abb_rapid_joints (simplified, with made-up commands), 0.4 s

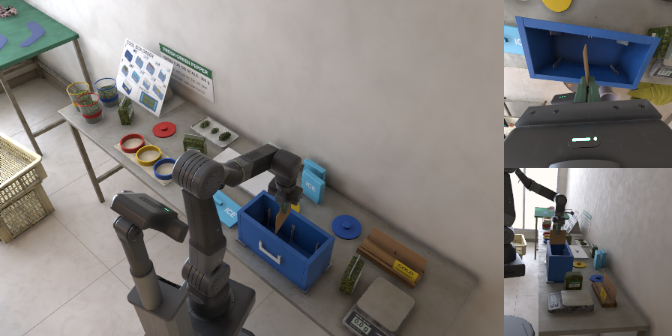R joints 11 10 101 0 69 -7, 385 -130 1093, 0 0 -100, -8 -100 0, 2. Torso joints 481. Base. Camera -517 -455 2261, 63 31 -71, 44 -90 0
MoveAbsJ [11.1,9.6,101.4,-0.1,68.9,-6.7], v10, fine, tool0;
g_MoveTo 2.5;
Set_torso [480.8];
Set_base [0.0,0.0,0.0];

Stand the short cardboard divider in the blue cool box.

MoveAbsJ [11.2,9.4,101.5,-0.1,68.8,-6.7], v40, fine, tool0;
g_MoveTo 0.5;
Set_base [18.1,-0.7,0.0];
